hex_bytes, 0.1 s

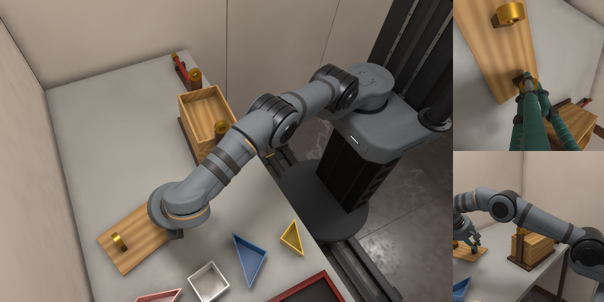R -175 787 386, -36 85 38, -87 -46 19, 23. Base. Camera 838, 0 81 59, 100 -1 0

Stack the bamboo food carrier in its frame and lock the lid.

7E283779C800800800FF7800800800
